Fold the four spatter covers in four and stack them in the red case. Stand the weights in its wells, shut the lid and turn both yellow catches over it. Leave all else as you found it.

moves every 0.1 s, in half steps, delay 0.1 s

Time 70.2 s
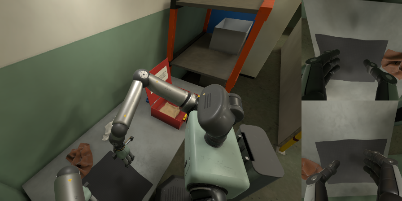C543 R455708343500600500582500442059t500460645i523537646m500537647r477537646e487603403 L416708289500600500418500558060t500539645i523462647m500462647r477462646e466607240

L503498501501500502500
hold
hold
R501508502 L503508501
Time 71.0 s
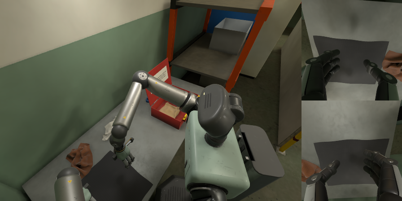C543 R455713344500600500582500442059t500460645i523537646m500538647r477537646e485608402 L416713289501600500418500558060t500539645i523462647m500462647r477462646e464613240

R499548503499500498500 L504548498e486536508
R502550504 L504548500498500501500
R502550504 L505550502
R502552504498500501500 L504550500500500500500
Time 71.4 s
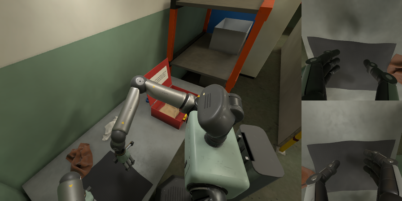C543 R454725344501600500582499442059t500460645i523537646m500538647r477537646e482615401 L417724289501600499418501558060t500539645i523462647m500462647r477462646e461619241

R501550502e490530491 L504550500
R503550501 L503550501500500500500e490548507
R503548501 L503548501e491550504
R503548501 L504548500e492542508
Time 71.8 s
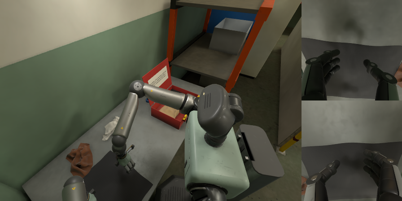C543 R454736345501600500582499442059t500460645i523537646m500538647r477537646e480622399 L417736289502600499418502558060t500539645i523462647m500462647r477462646e460628241

R503542501 L503542501e494528511
R503534501 L503534501
R503524501 L503522501
R503512501 L503510501
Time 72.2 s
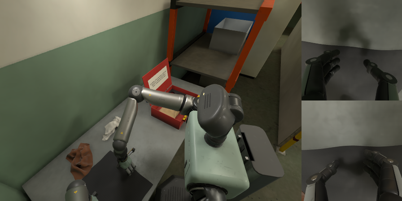C543 R454745345501600500582499443059t500460645i523537646m500538647r477537646e479627398 L417745289501600499418502558060t500539645i523462647m500462647r477462646e459633243

L503502501
L503498501
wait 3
R501498502
hold
hold
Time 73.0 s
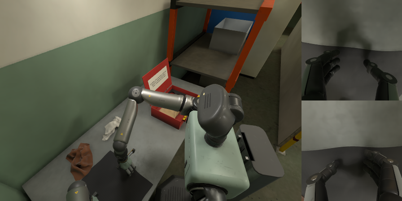C543 R454746345501600500582499443059t500460645i523537646m500538647r477537646e479628398 L417746289501600499418502558060t500539645i523462647m500462647r477462646e459633243

hold
R503500501 L503500501
R503502501 L503502501
R503504501 L503504501
R503506501 L503506501
